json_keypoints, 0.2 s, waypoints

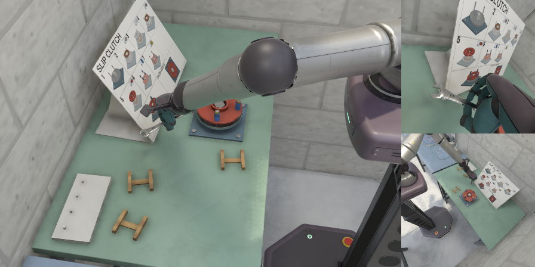R 615 -64 950, 6 -2 -100, 57 -82 5, 2, tips 18 36 105, 19 59 109, 6 45 63, -10 43 56, -22 42 51. Base. Camera 360 815 1875, 12 -68 -73, -99 -17 0
{"arm": {"points": [607.4, -61.8, 1069.9, 608.8, -55.0, 949.6, 621.1, -72.8, 950.7], "thumb": [17.9, 35.6, 105.5], "index": [18.7, 59.4, 108.6], "middle": [6.3, 45.2, 62.8], "ring": [-10.1, 42.7, 55.9], "little": [-21.7, 42.1, 50.6]}, "base": [0.0, 0.0, 0.000]}

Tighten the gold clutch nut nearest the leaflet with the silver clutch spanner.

{"arm": {"points": [617.5, -37.6, 1062.2, 619.6, -32.8, 941.9, 628.6, -51.1, 943.0], "thumb": [18.6, 40.5, 102.8], "index": [19.3, 55.5, 106.8], "middle": [6.4, 44.5, 62.9], "ring": [-10.6, 42.1, 56.7], "little": [-21.3, 42.1, 50.4]}}
